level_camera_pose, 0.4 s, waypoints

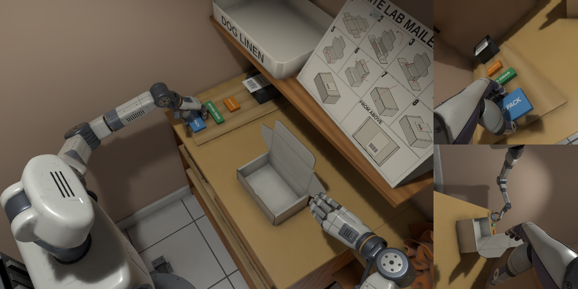R 244 884 380, 7 67 74, -87 -31 37, 94, tips 15 -8 124, 21 101 126, 4 101 125, -13 102 122, -28 101 104. L -174 1071 897, 0 100 0, -89 0 -46, 54, tips 15 -9 125, 21 -78 126, 4 -78 125, -13 -78 122, -27 -90 109. Base. Camera 1894, -6 81 58, 100 8 0
R561721345507567574413469537094t500500500i500500500m500500500r500500500l500500500 L457768474500600500411500454054t500500500i500500500m500500500r500500500l500500500 B500500500

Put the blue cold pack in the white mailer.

R561721345507567574413469537093t500501500l499500500 L456765474500600500411500455037t501485499i499509499m500504499r500502500 B500499500
